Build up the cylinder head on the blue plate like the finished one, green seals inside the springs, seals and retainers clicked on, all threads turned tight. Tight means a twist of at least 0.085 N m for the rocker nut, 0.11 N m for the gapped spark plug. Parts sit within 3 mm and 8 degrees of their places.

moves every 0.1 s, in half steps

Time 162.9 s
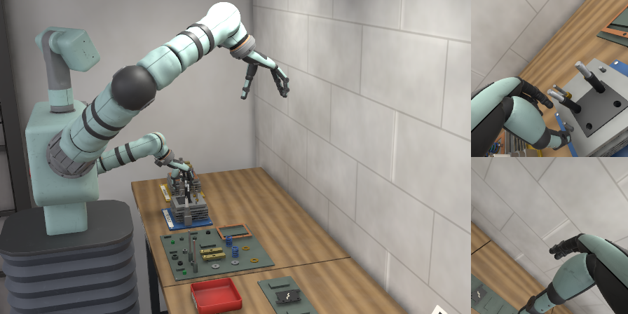C518 R518575607500600500597500524080t513490603i518589604m503590605e449558550 L448695770500600500405500468027t513488604i513434605m506463562e356667751

L520498503
L523498503
L521498505
L513500502
L503504500
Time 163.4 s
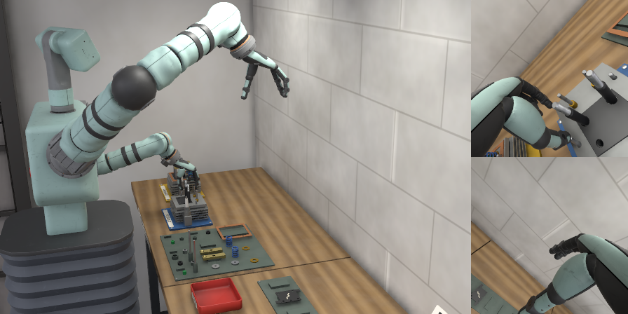C518 R518575607500600500597500524080t513490603i518589604m503590605e449558550 L454695771500600500405499468027t513488604i513434605m506463562e361668753

L497504500
L496504498
L494502500
L493500501
hold
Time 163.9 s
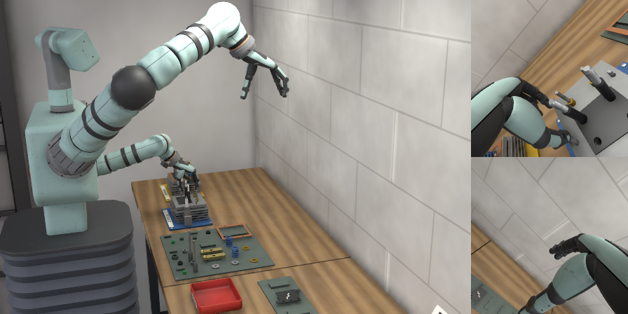C518 R518575607500600500597500524080t513490603i518589604m503590605e449558550 L453696771500600500405500468026t513487604i513434605m506463562e361668752

hold
Lt499502500
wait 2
L494500500t499503500
L492502500
L493502501
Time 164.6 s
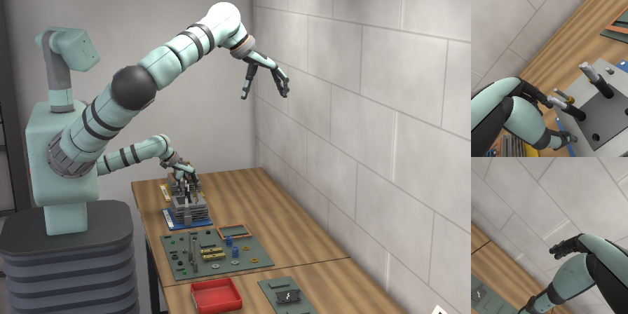C518 R518575607500600500597500524080t513490603i518589604m503590605e449558550 L452697771500600500405499468028t513489604i513434605m506463562e360668752

Lt499502500
hold
Lt500499500
hold
hold
Lt501498500
hold
Lt501498500
L499496499t501498500
Lt501497500
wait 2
L503500500
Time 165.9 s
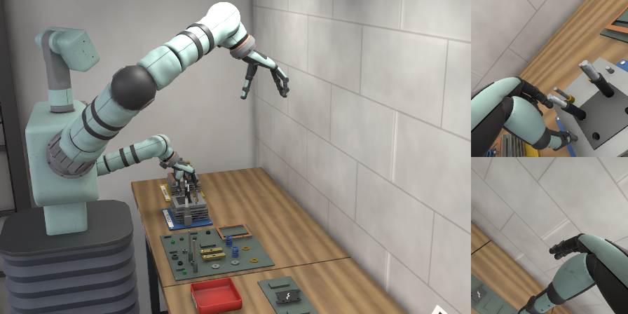C518 R518575607500600500597500524080t513490603i518589604m503590605e449558550 L452697771500600500405500468027t513489604i513434605m506463562e360668752

L504502499
hold
Lt501495500
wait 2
L503504500t502494500
L504506499
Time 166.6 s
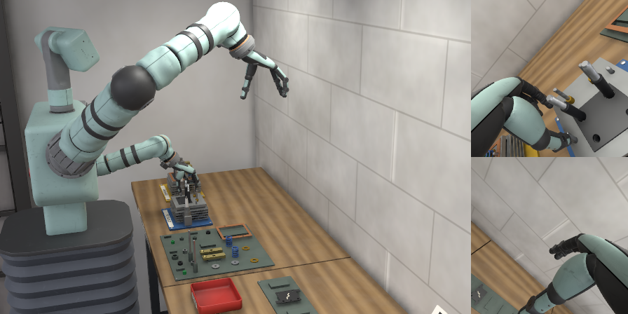C518 R518575607500600500597500524080t513490603i518589604m503590605e449558550 L453698771500600500405500469029t511490604i513434605m506463562e360668752

L504504499
Lt503492500
Lt504491500
hold
L501502499t505490500
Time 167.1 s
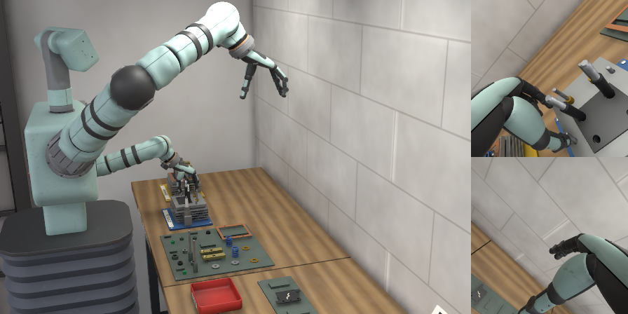C518 R518575607500600500597500524080t513490603i518589604m503590605e449558550 L453698771499600500405499469029t511491604i513434605m506463562e361668752

L496498498t505490500
L492492497t504496500i500503500
L493484498t502500500i500505500
L494480497t501502500
L486484494t499503500i500505500
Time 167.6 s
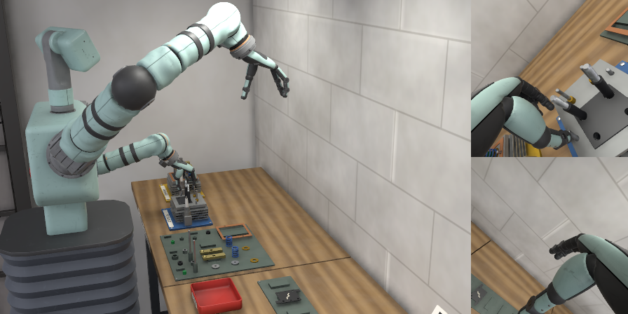C518 R518575607500600500597500524080t513490603i518589604m503590605e449558550 L452695771500600500405500469025t514488605i513438605m506463562e359667752

L478490491t499497500i500502500e480502491
L473494489t500487498i501510498m500500498
L476496492t500495500i500502500m499500500
L485496495t500495500
Lt500498500i500501500m500500501
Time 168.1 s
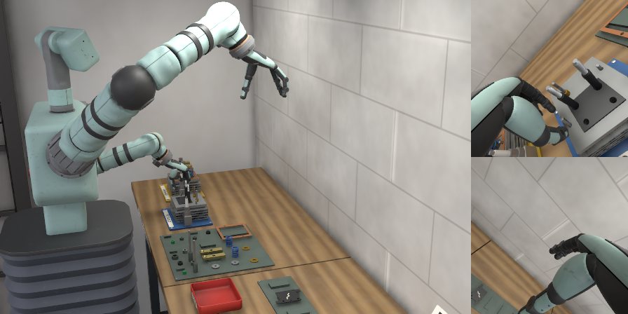C518 R518575607500600500597500524080t513490603i518589604m503590605e449558550 L447694769500600500405500468016t513481604i513443605m505463562e354667751

Lt501487497i501513496m500500498
L500498500t499500500i499500500m501500500
Lt499501501i499496501m500500501
Li499492502m500500501
L496498496t500500501i500497501
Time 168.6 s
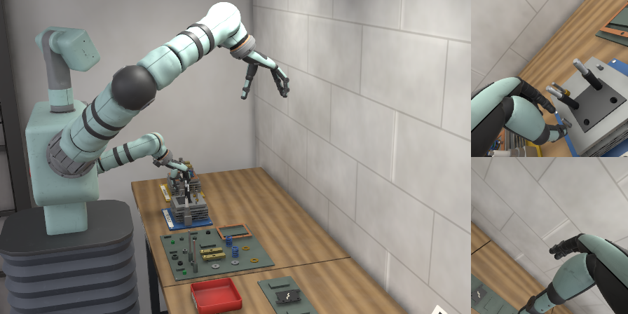C518 R518575607500600500597500524080t513490603i518589604m503590605e449558550 L447695769500600500405500468013t513479605i513443605m505463562e354667751

L493500493t500499500
L492502494
hold
hold
hold
L500508500
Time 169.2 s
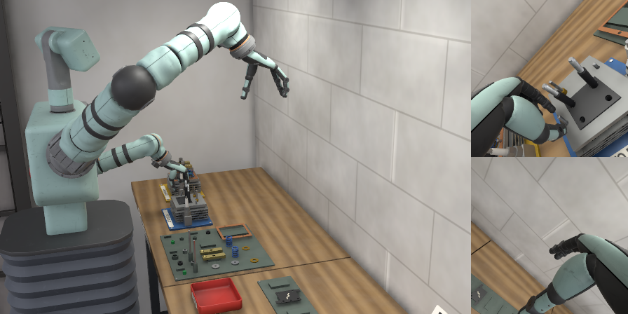C518 R518575607500600500597500524080t513490603i518589604m503590605e449558550 L446695768500600500405500468012t513478605i513443606m505463562e353668750

L499520499
L496514498
L493502498
L490498498
L490496498
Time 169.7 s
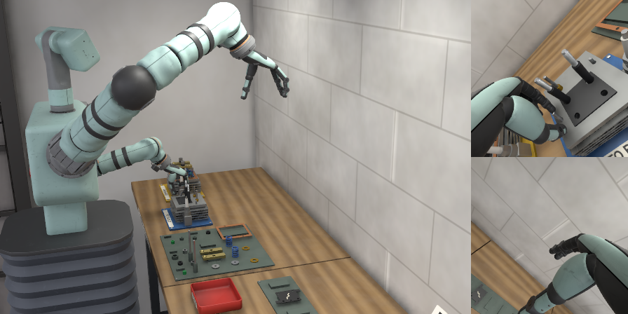C518 R518575607500600500597500524080t513490603i518589604m503590605e449558550 L445699768500600500405500468012t513478605i513443606m505463562e352668749

L492496497
L492498497i500502499
L496498498
L501494499i500504499
L503484500i500505499
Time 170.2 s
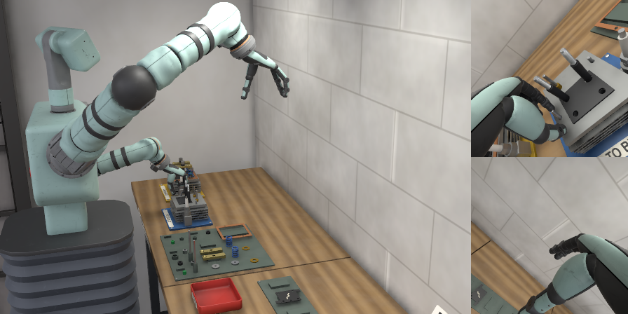C518 R518575607500600500597500524080t513490603i518589604m503590605e449558550 L445698768500600500405500468013t513478605i513441605m505463562e351668748

L503474500
L500480500i500504500
L500492500i500500501
Li500499500
hold
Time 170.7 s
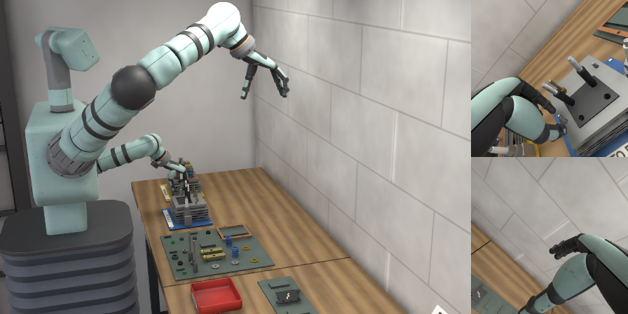C518 R518575607500600500597500524080t513490603i518589604m503590605e449558550 L445695768500600500405500468011t513478605i513444605m505463562e352667750

Lt500499500i500501500
L507498502t500495499i500505499m500500499
L513500505t500498500i500501500m500500501
L508510503t500497499i500502499m500501500
L503518500t500501500i500498500m500500501
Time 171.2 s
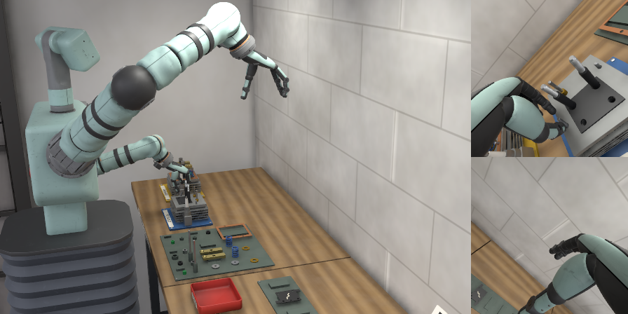C518 R518575607500600500597500524080t513490603i518589604m503590605e449558550 L447697769500600499405500468007t513475604i513447605m505464562e354668750

L499512499
hold
Li500499501
Lt500498501i500500501
Lt500496500i500503500
Lt500495500i500505500
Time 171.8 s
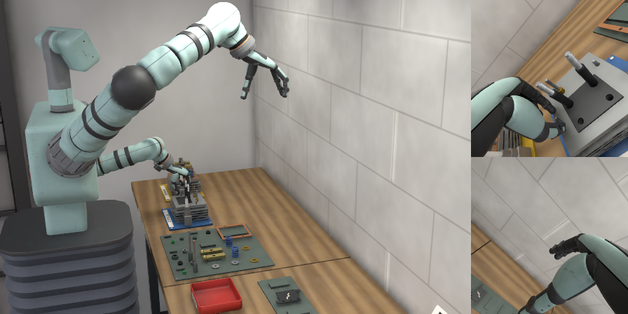C518 R518575607500600500597500524080t513490603i518589604m503590605e449558550 L447699769500600500405500468007t513474605i513446605m505463563e354668750

Lt500495500i500505500
Lt500496500i500505500
Lt500496500i501505500
Lt500498500i501505500
Lt500501500i501505500
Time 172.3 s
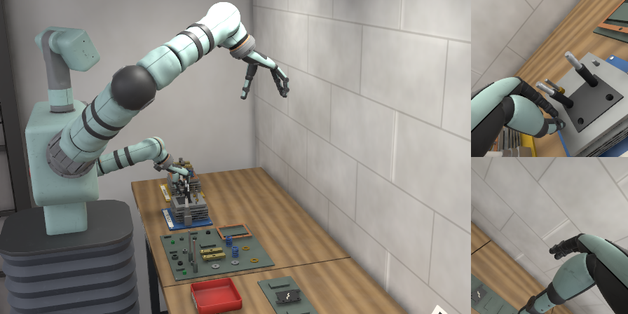C518 R518575607500600500597500524080t513490603i518589604m503590605e449558550 L447699769500600500405500468000t513470605i514452606m505463563e354668750

Lt500497499i500503499
Lt500494498i500505498m500500498
L497498500m500500497
L496498498t501493498i501505498
L493496498m500500497
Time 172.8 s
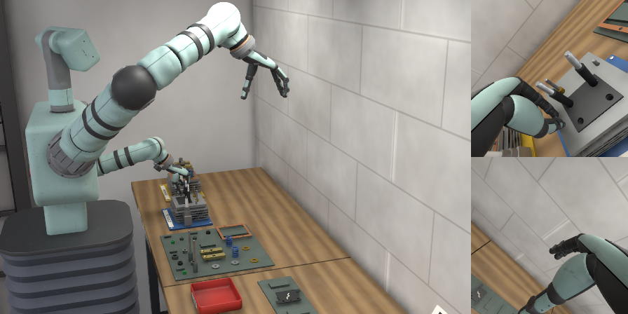C518 R518575607500600500597500524080t513490603i518589604m503590605e449558550 L447699769500600500405500468000t513469604i514454606m505463560e354668749

L493496498m500500497
L493496498t500496499
hold
hold
L494496500t500496499i501510497m500500499
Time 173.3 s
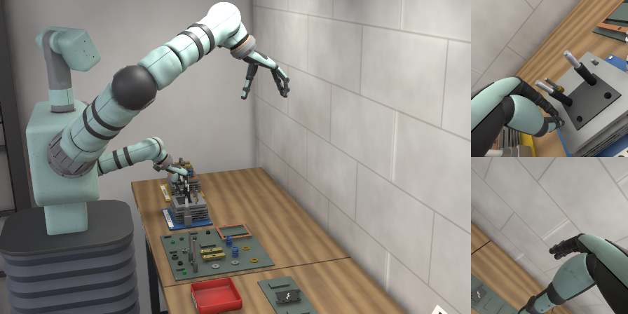C518 R518575607500600500597500524080t513490603i518589604m503590605e449558550 L447699769500600500405500468000t513466604i513451606m505463557e353668749

L493496498t500492498i502514495m500500498
Lt501491497i503517494m500500497
Li503516494
Lm500500498
Lm500499498
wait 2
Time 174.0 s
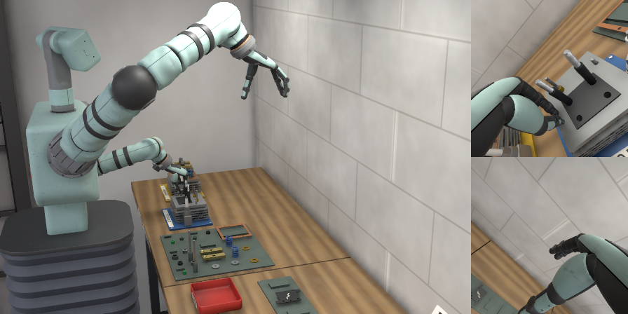C518 R518575607500600500597500524080t513490603i518589604m503590605e449558550 L446699769500600500405500468000t513465604i514451606m505462553e353668749

L499496499i502517493
L503496500t501492497
L503496500i502517493
L504496499t501489496
L506496500t501490497i500513495
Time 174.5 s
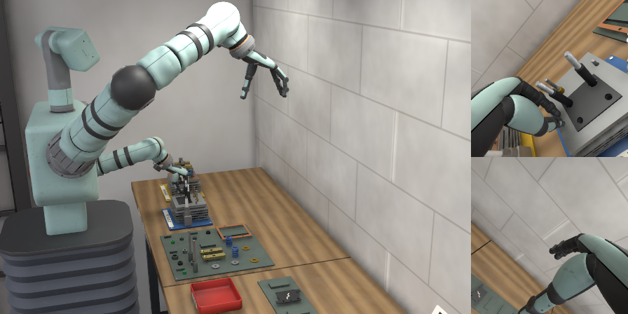C518 R518575607500600500597500524080t513490603i518589604m503590605e449558550 L447699769500600500405500468000t513466604i517459604m505462553e354668750

L503494503t501491497i498505498
L503494503t502490496i499503498
L503494503t503488495i500505497
Lt504487495
hold
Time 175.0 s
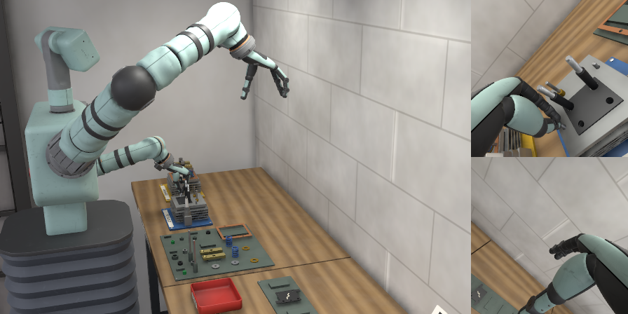C518 R518575607500600500597500524080t513490603i518589604m503590605e449558550 L448698769500600500405499468000t510467604i515462602m505462553e355668750

hold
hold
Lt504487495i501505498
Lt504492497i500500499m500500502
Lt503501499i499491502m500500505
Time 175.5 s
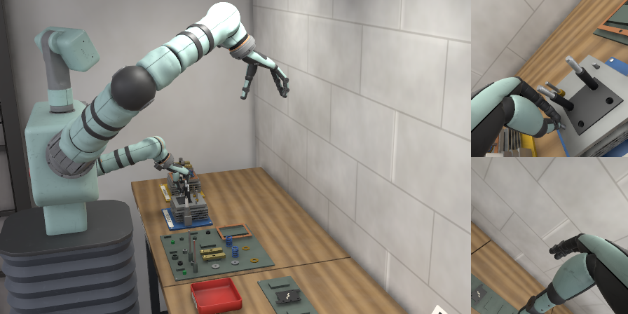C518 R518575607500600500597500524080t513490603i518589604m503590605e449558550 L448698768500600500405500468000t510467604i515462602m505462553e355668750

Lt503508501i498484503m500502507
Lt503508501m500501505
Lt501508501i498489502m500499503
Lt500504500i499496500m500500502
Lt500501500m500500502
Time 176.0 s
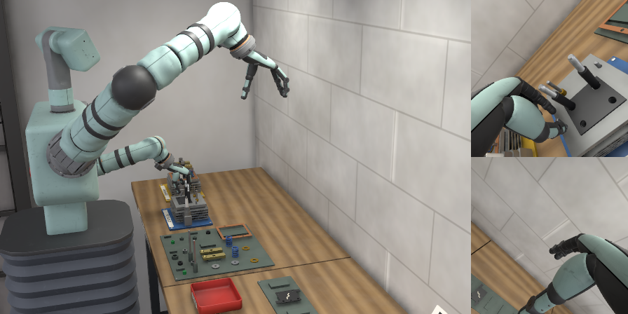C518 R518575607500600500597500524080t513490603i518589604m503590605e449558550 L448698769500600500405500468009t513476605i513445606m506463560e355668750

L497494497
L497486497m500500501e500504497
L496480496t500502500i500498500
L489484497
L482490501
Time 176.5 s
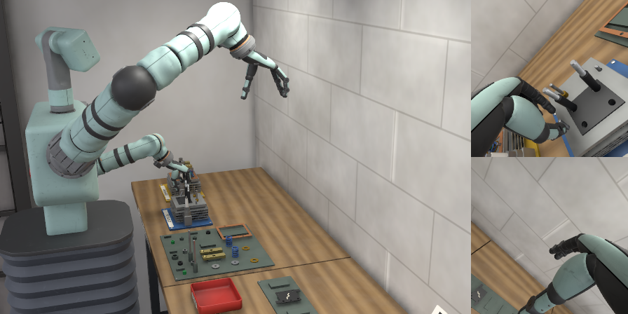C518 R518575607500600500597500524080t513490603i518589604m503590605e449558550 L447695769500600500405500468011t513477605i513444605m506463562e354668750

hold
hold
hold
hold
L508496503t500503500i500497500
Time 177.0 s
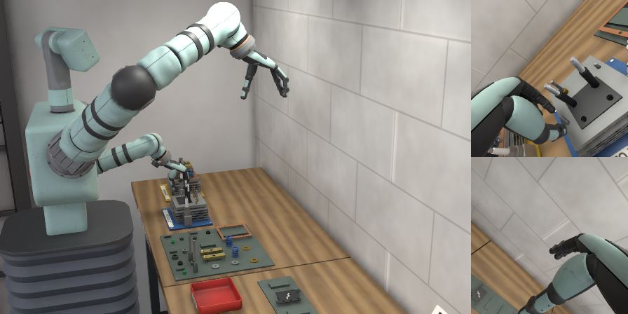C518 R518575607500600500597500524080t513490603i518589604m503590605e449558550 L446695769500600500405500468012t513478605i513443605m506463562e353668750

L520496506t500508500i500492500
L525496506t500510500i500490500
L528496506i500493500
L525496506t500504500
L522496506501500499500
